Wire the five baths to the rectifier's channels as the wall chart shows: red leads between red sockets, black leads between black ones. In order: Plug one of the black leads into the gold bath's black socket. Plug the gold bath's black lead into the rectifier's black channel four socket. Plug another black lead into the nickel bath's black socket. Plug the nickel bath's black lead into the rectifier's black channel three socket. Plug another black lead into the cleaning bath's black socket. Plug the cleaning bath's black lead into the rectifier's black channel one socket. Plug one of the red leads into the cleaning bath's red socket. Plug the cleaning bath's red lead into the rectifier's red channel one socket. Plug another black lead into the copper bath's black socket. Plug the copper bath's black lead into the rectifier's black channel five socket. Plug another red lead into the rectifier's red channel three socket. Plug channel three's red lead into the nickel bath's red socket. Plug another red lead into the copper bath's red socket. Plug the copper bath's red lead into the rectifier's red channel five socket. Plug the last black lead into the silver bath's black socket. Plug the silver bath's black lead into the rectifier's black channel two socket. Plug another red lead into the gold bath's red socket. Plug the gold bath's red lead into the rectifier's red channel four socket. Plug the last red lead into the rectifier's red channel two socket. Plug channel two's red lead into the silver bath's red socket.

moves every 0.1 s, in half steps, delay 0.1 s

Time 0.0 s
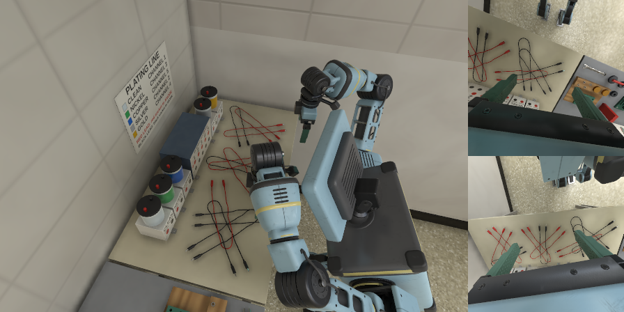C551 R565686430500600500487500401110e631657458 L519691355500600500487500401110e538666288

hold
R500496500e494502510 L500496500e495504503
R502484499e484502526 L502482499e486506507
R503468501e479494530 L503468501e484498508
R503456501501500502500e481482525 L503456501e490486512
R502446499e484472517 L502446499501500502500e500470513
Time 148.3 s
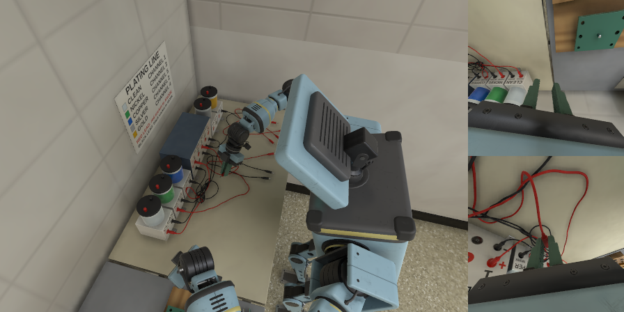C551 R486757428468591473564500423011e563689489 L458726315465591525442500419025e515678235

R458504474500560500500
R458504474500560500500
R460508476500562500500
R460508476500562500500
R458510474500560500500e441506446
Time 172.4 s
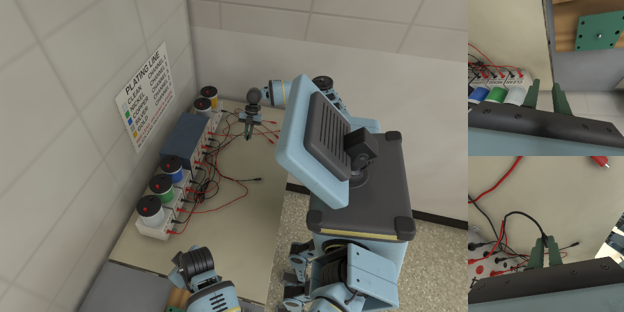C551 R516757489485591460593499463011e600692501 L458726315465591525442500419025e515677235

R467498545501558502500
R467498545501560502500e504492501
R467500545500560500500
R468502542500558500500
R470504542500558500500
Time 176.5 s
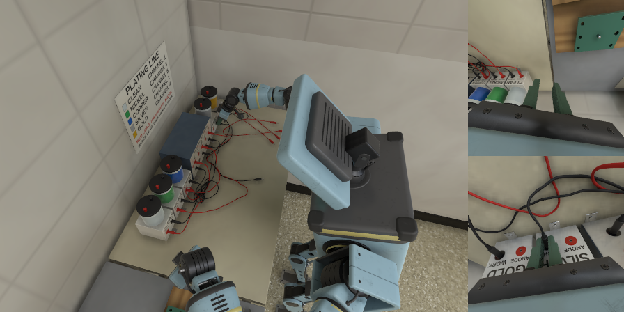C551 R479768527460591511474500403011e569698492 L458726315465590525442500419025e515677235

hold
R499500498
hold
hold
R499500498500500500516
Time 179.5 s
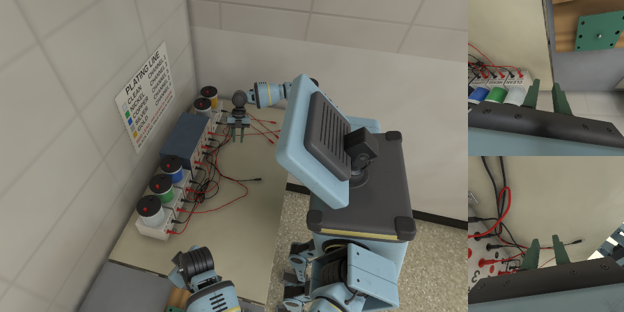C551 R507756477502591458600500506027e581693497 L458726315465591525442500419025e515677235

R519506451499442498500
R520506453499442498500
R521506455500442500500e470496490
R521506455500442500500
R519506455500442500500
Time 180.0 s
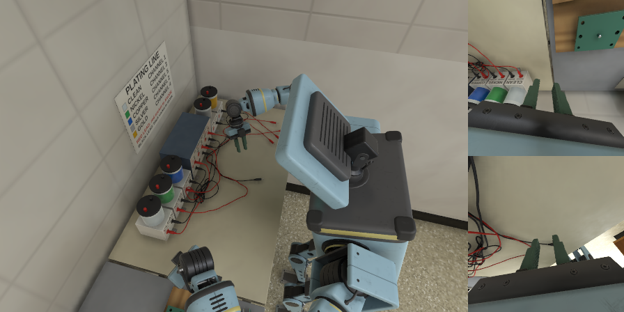C551 R512758463526591467578500562027e573693494 L458726315465591525442500419025e515677235

R519508455500442500500
R519508457500442500500
R518508460500442500500e471498485
R518508460500440500500e468496484
R518508460500440500500e470500483
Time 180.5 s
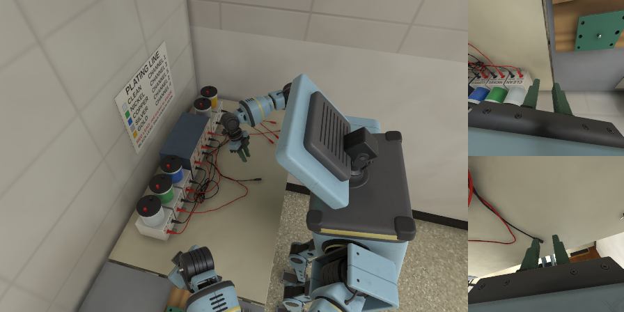C551 R517760452540591486533500594027e565694490 L458726315465591525442500419025e515677235

R518512460500442500500e470504483
R521514457500442500500e470504481
R526518451500446500500e472508481
R529526448500462500500e479512483
R533536453500480500500e484518488
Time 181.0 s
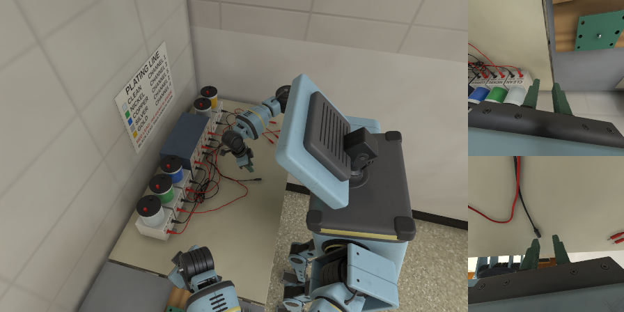C551 R523765440542591505491499600027e558696486 L458726315465591525442500419025e515677235

R523528471498492501500
R510512491
R502502499500500500500
hold
hold
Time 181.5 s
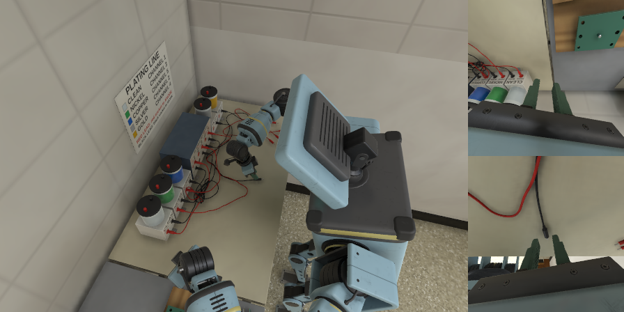C551 R526769437542591506487500599027e557698485 L458726315465591525442500419025e515678235

hold
R506516500500502500500
R515534502
R521542502500502500500
R519540503
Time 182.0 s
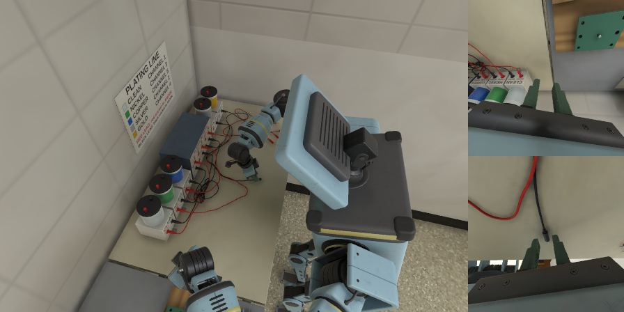C551 R530775437542591505488500599027e558701485 L458726315465591525442500419025e515678235

R513526503
R506512500
hold
hold
R500504500499500498474
hold
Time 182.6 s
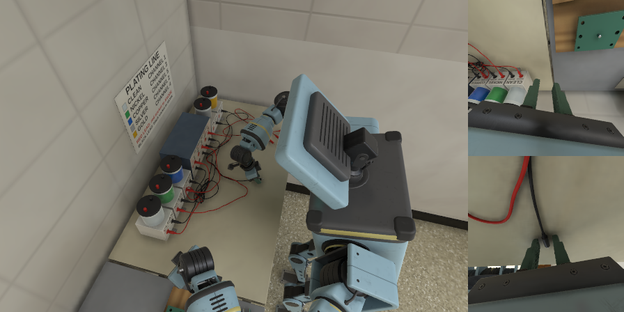C551 R531778437542590505488500599023e559702486 L458726315465591525442500419025e515678235

R502504499
hold
R500500500
R494476502
R485450506500504500500
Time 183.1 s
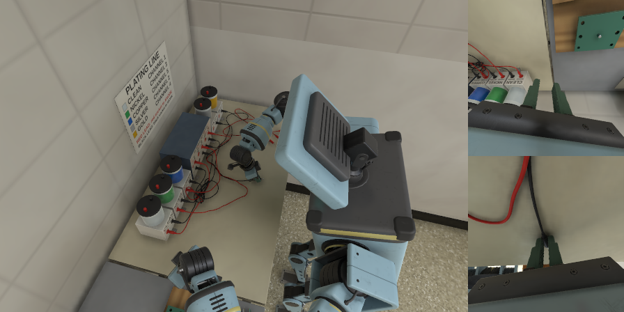C551 R530776438543590505488500599011e559702486 L458726315466591525442500419025e515678235

R470440511501522502500e504468505
R460448513500540500500e504472505
R460462513500552500500e508482508
R468476511500556500500e513492511
R474482509500558500500e518496512
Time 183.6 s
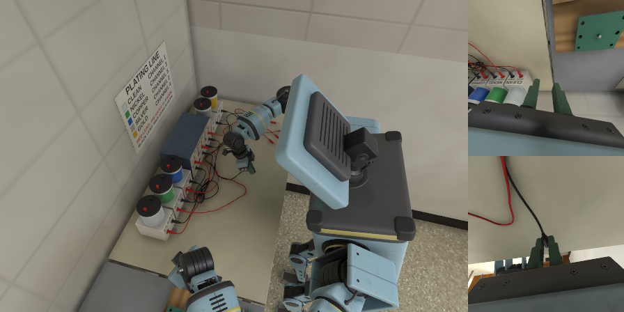C551 R521763441540591488530500596011e561696488 L458726315465591525442500419025e515678235

R474484509500558500500e520496511
R474488511500558500500e522496512
R474490509500558500500e522496512
R474490509500558500500
R472488510500558500500
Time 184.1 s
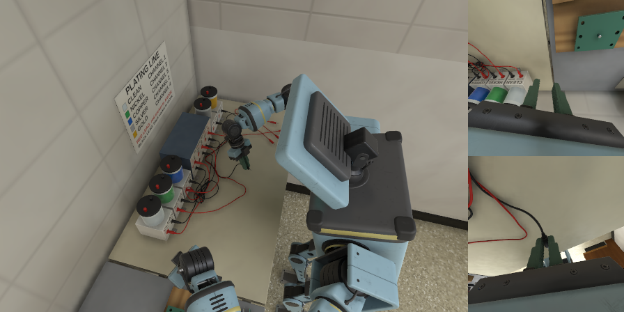C551 R514760443530591470571500570011e567695491 L458726315465591525442500419025e515677235

R472490510500558500500
R472490510500558500500
R472492510500558500500e522492511
R470494511500558500500
R470494511500558500500
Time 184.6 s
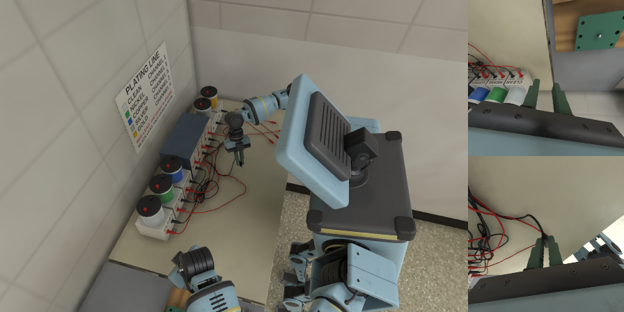C551 R506758446510591459598499522011e573694494 L458726315465590525442500419025e515677235

R469494509500558500500
R470494511500558500500
R470496511500558500500
R469498509500558500500e512492505
R469498509500558500500e509488504
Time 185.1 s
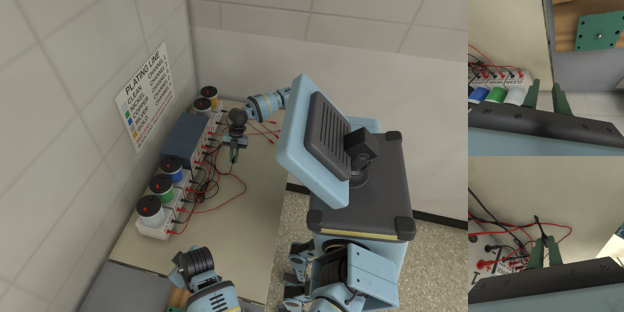C551 R498757449487591459595499468011e577693496 L458726315465591525442500419025e515677235

R469498509502558499500e505490503
R472500510502560499500e502492501
R472502510500560500500
R470500511501558502500
R471506508500558500500
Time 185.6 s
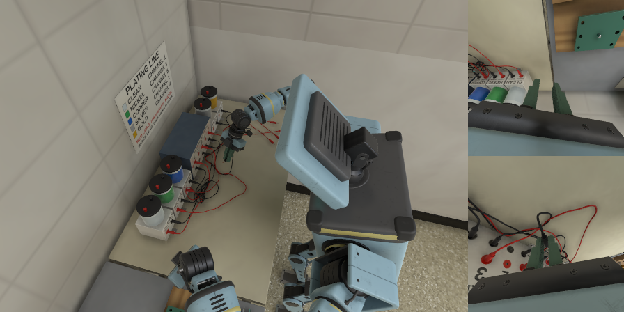C551 R489757451466591475560500420011e577691496 L458726315465591525442500419025e515677235

R471504508500560500500
R473504508500560500500
R475506507500558500500e472494489
R475510507500558500500
R471510508500560500500
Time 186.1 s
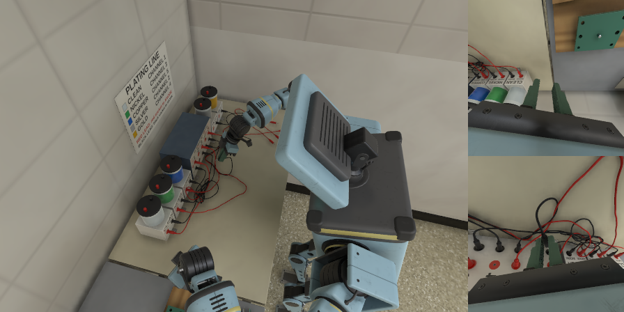C551 R483758453458591493515500401011e571691494 L458726315466591525442500419025e515678235

R467516509500560500500
R463524510500556500500
R461540511500538500500
R463550510500520500500
R477538506
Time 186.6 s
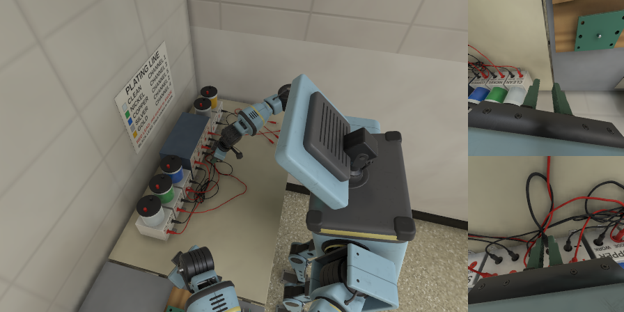C551 R472768456460591511474500403011e560696487 L458726315465591525442500419025e515678235

R490516503e490502493
R498504501
hold
hold
hold
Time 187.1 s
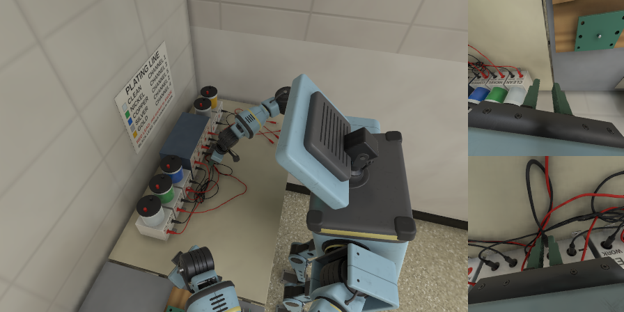C551 R472769456459591511475500403011e559696486 L458726315465591525442500419025e515677235

R487498504501502502500
R472496506
R466498505
R469500507
R477500506
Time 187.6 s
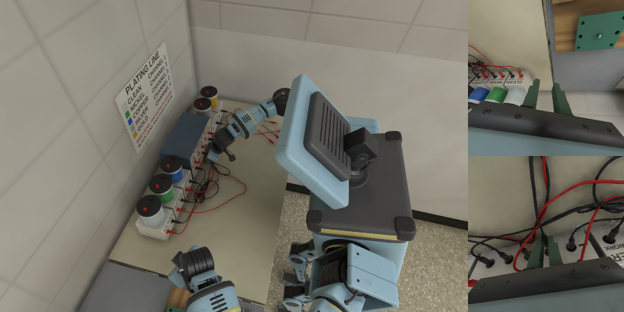C551 R465769458459590511474500404011e555697483 L458726315465591525442500419025e515677235

R485500504
R487500504
R488500503
hold
hold
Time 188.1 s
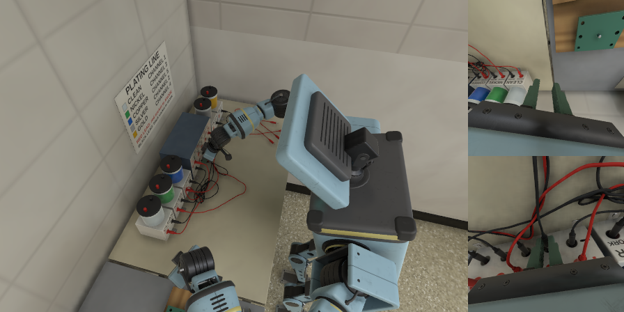C551 R463768459459590512473500404011e553697482 L458726315465590525442500419025e515677235

hold
R483502505
R473502508
R473502508
R473502508
R479502506
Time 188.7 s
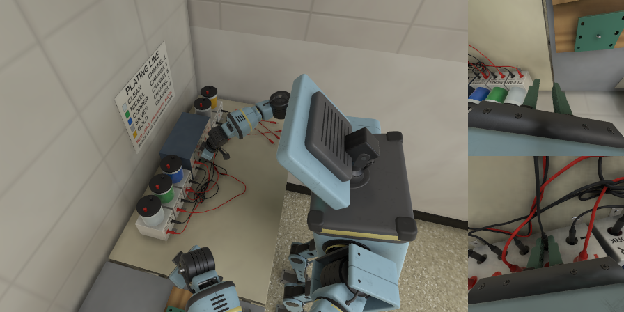C551 R461768459460591511474500404011e551698480 L459726315465590525442500419025e515677235

R481502505
R490502503
R498502501
R500500500
Re501494502
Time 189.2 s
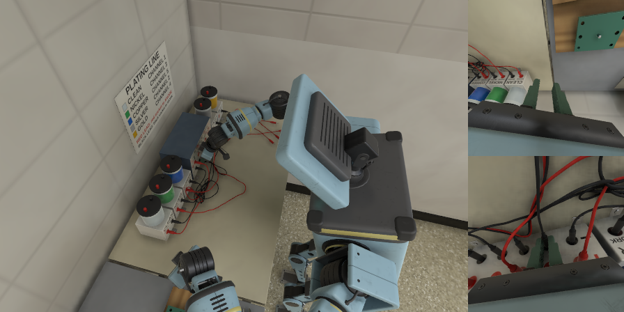C551 R461768459459590511474500404011e552698481 L458726315465591525442500419025e515677235

hold
hold
R500500500501500502515
hold
hold
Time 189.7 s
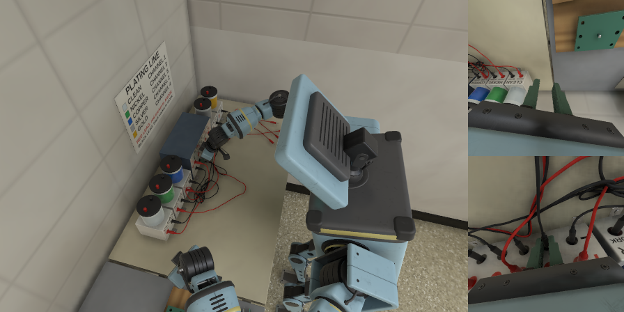C551 R461768459458590512474500404026e552697481 L458726315465591525442500419025e515678235

hold
R504498499
R520480497
R540460495
R567442502
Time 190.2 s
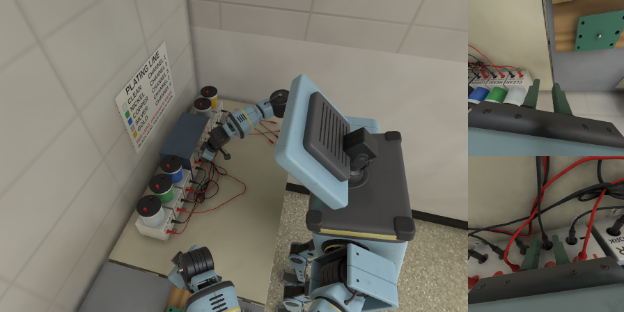C551 R464766459458590512474500404026e556695484 L458726315466591525442500419025e515678235

R588438511
R599442520500494500500e591466551
R603452527499486498500e600472547
R593466528499470498500e607484541
R578478528499454498500e602494532
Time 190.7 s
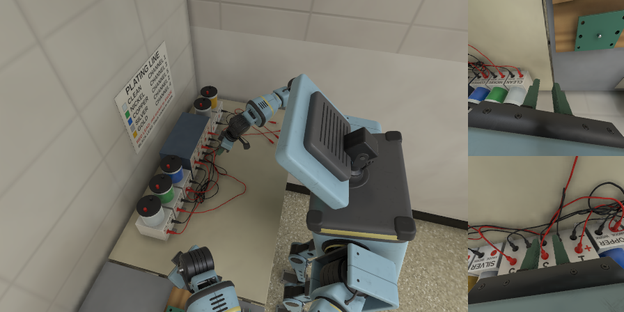C551 R488751463457590508481500402026e580688497 L458726315465590525442500419025e515677235

R564484528499446498500e591498522
R557490526499444498500e581500515
R550492523500442500500
R550494523500442500500
R549496526500442500500
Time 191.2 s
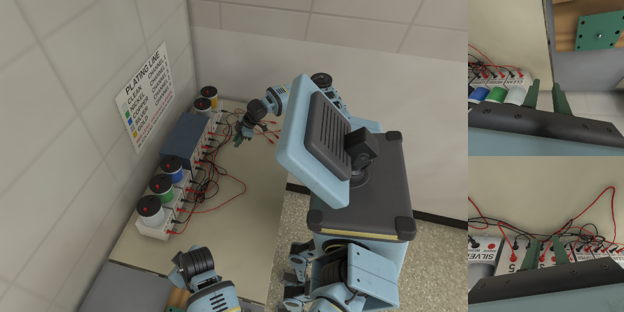C551 R506747470460590484536500407026e601688501 L458726315465591525442500419025e515677235

R549496528500442500500
R549498526500442500500
R549500526502442499500
R547500528502442499500
R547502528500442500500
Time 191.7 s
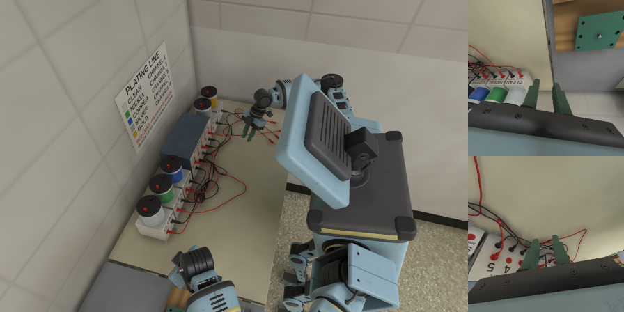C551 R519747478473590467578500438026e610689501 L458726315465591525442500419025e515677235

R545504527499442498500
R543506527500442500500
R543506527500442500500
R543508527502442499500
R541508526502442499500
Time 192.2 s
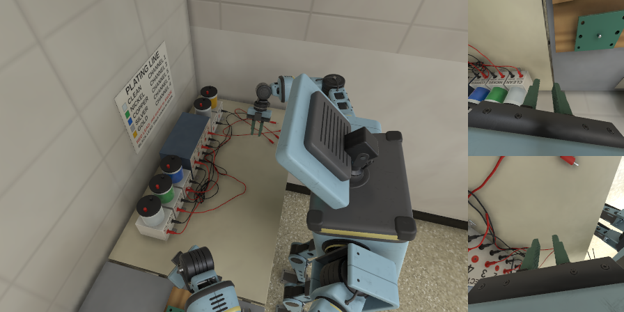C551 R531748485495590458599500487026e610690501 L458726315465591525442500419025e515677235

R539510527500442500500
R537512527500442500500e488496501
R537514527500442500500e484496500
R537514527502442499500e490500501
R540522530502446499500e494502500 Le501494502
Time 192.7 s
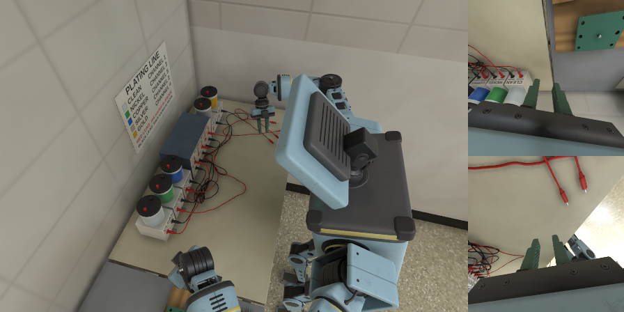C551 R541751492517590461592500540026e607689501 L458726315465590525442500419025e515677235

R547540543500458500500
R550556552500472500500
R533572545500486500500
R508566529
R496544514
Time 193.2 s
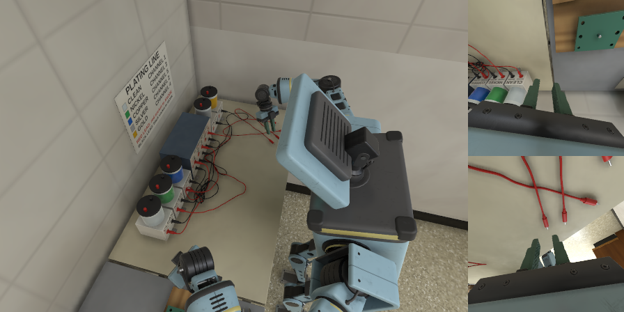C551 R550766503526590466580500560026e606692501 L458726315465591525442500419025e515677235

R495518504
hold
hold
R500500500
hold
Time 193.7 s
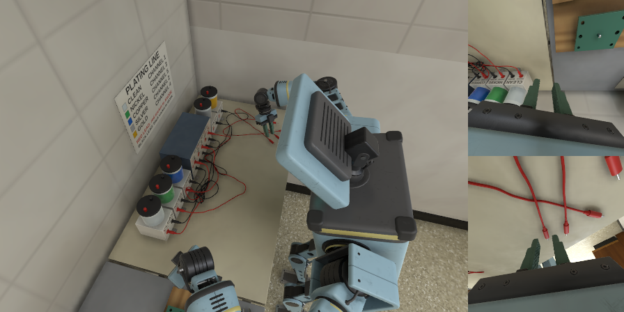C551 R550768504526591466580500560026e605693501 L458726315465590525442500419025e515677235

R499504498
R506516492
R512532484
R515542481
R514542482
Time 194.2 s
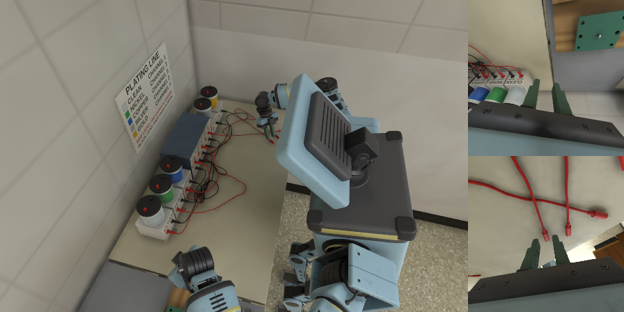C551 R552774501526591466580500560026e606694501 L458726315465591525442500419025e515677235

R509528489
R503512495
hold
hold
R501504498500500500474
hold
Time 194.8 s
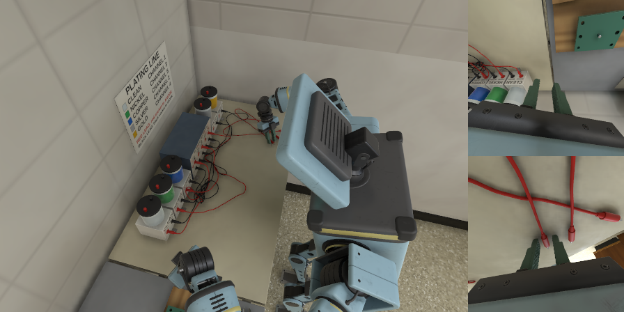C551 R553778499525591467580500560026e606695501 L458726315465591525442500419025e515677235

hold
hold
hold
hold
R497488503
R488462508
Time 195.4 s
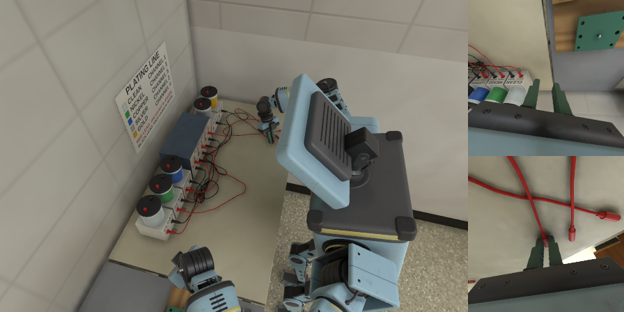C551 R553777499526591466580500560011e607695501 L458726315466591525442500419025e515677235

R472440518500512500500
R458438528500530500500
R451450532500546500500e480486502
R454466529499556498500
R460474528500560500500
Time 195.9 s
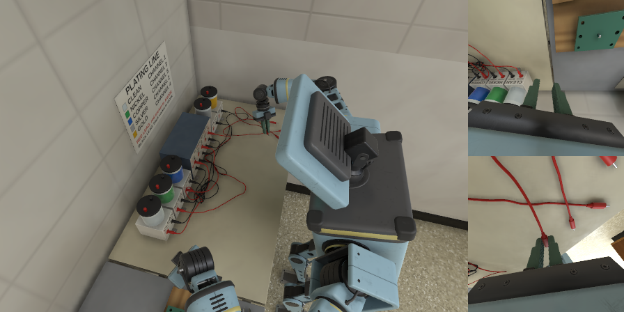C551 R542763506514591460595499533011e603692501 L458726315466591525442500419025e515677235

R462480527500560500500
R462484527500560500500
R459486526500560500500
R458486528500560500500
R456488529500560500500
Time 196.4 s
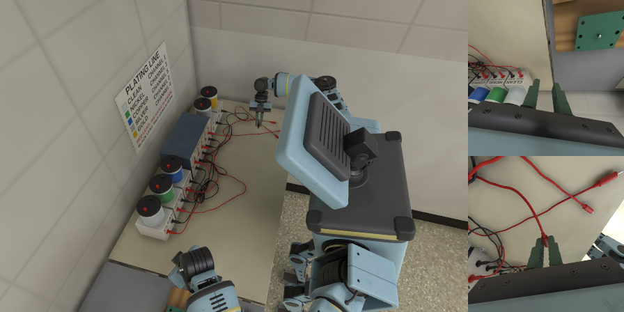C551 R531759514491591459597499477011e603692501 L458726315465591525442500419025e515677235

R454490529500560500500
R454492529500560500500
R454496529502560499500e494492500
R454498529502558499500
R454496529501560502500
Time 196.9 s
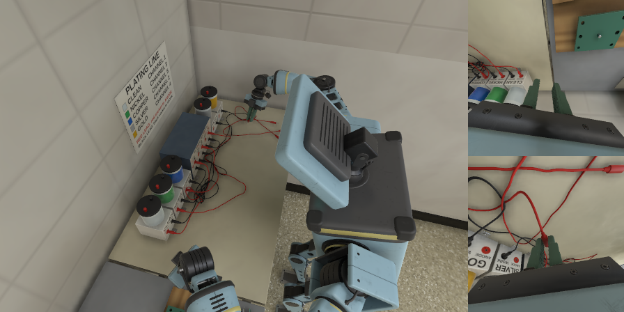C551 R519757522470591470570499428011e601691501 L458726315465590525442500419025e515677235

R456502529500560500500
R456502527500560500500
R457504524502560499500
R459508524502560499500
R459510524500560500500e477496498
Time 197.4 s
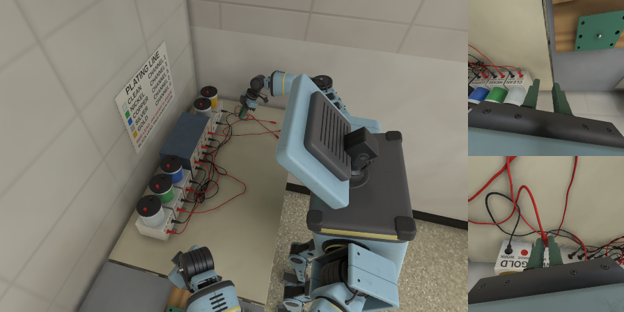C551 R507758529459591491521500402011e597691500 L458726315465591525442500419025e515677235

R458514526500560500500e465492495
R454520529500560500500
R452532528500548500500
R455556525500528500500
R466552520500512500500
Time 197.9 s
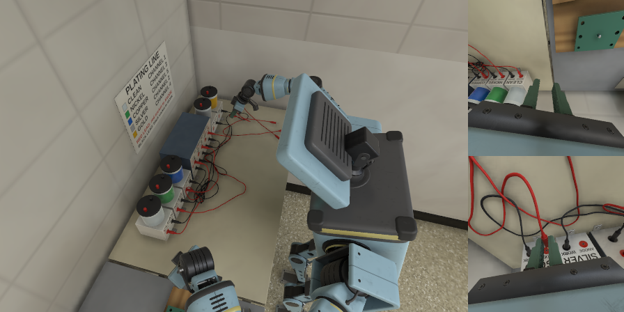C551 R495765536459591510476500403011e584693498 L458726315466591525442500419025e515677235

R486530510
R497508503
hold
hold
hold
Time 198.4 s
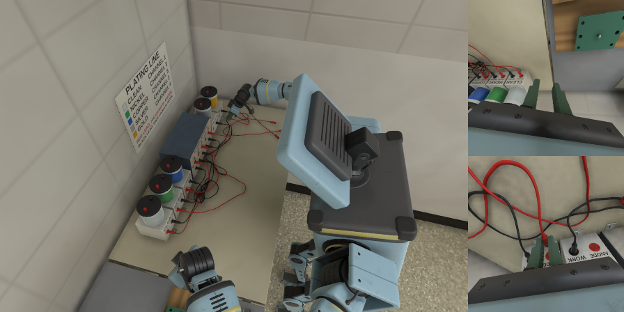C551 R493769537459591510475500403011e580695496 L458726315465590525442500419025e515677235

R488498503501502502500
R476494509
R469494509501502502500
R469498507
R477500506
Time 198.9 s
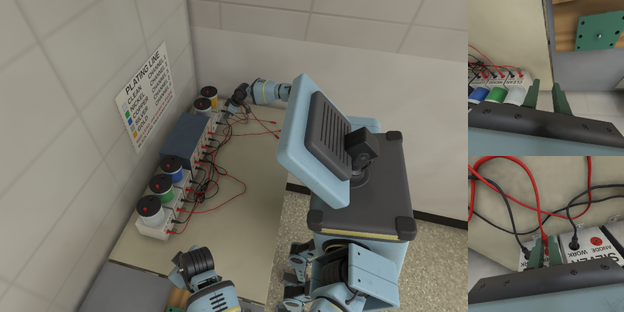C551 R486768539458590511473500404011e573697494 L458726315465591525442500419025e515677235

R485500504
R488500503
R488500501
R490500501
hold
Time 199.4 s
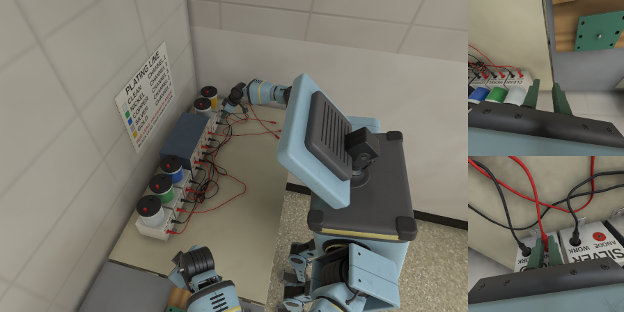C551 R485768540459590511473500404011e569698491 L458726315465590525442500419025e515677235

hold
hold
R487500504
R475502507
R471502508
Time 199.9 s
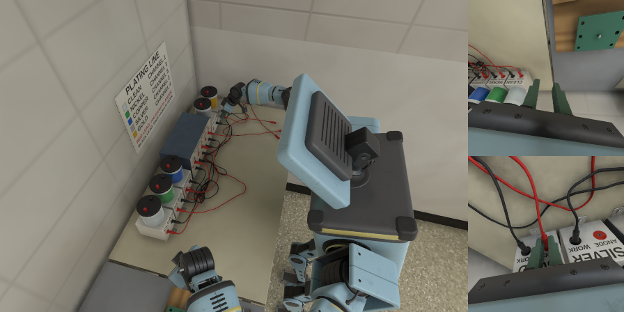C551 R483768541459591511474499404011e564700489 L458726315465590525442500419025e515677235

R473502508
R477502506
R479502506
R489502505
R498502501
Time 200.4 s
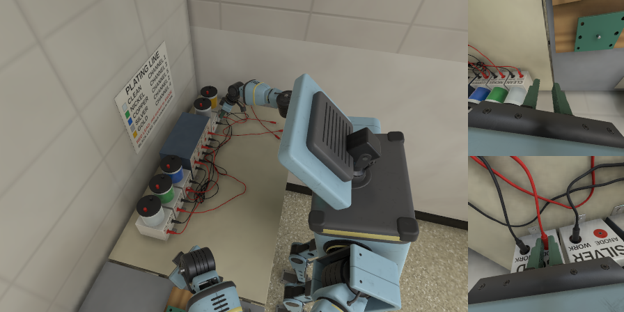C551 R482768541460591511474500404011e562701487 L458726315465590525442500419025e515677235

R500502500
hold
hold
R498500499500500500515
hold
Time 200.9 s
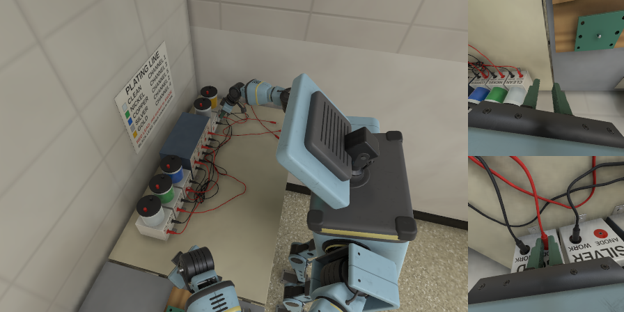C551 R482768540459590511473500404016e565700490 L458726315465591525442500419025e515677235

hold
R501500502
R504496501
R520478497e538470525
R541456491501496502500
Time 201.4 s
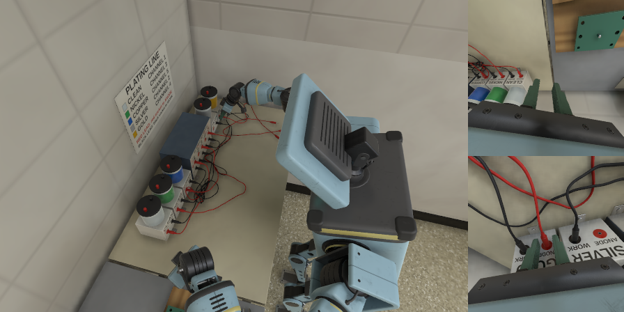C551 R484766540458590512473500404026e568697492 L458726315466591525442500419025e515677235

R565452480500480500500
R578456474500464500500
R572472476500450500500
R559482481500442500500
R551490482498438499500
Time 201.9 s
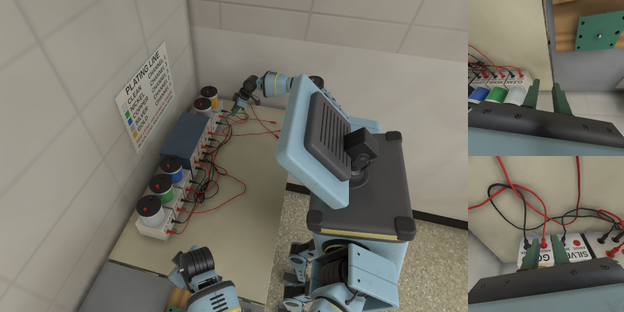C551 R502757535457590497507501400026e591691500 L458726315465590525442500419025e515677235

R551492482498438501500
R551494484500438500500e517498501
R553496483500438500500e513496501
R553498481500438500500
R555504481499438498500
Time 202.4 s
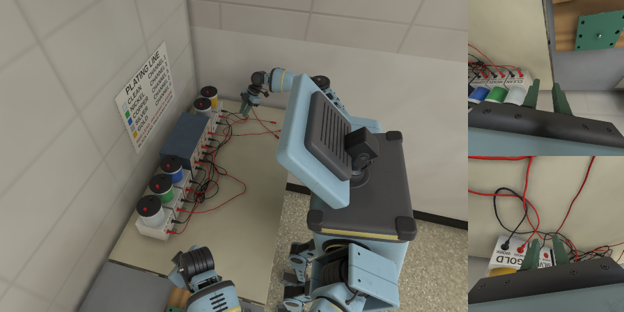C551 R517756529468590472565500424026e596692500 L458726315466591525442500419025e515677235

R553500481500440500500
R555504481500440500500
R555506481500438500500
R553506481500438500500
R553508481500440500500
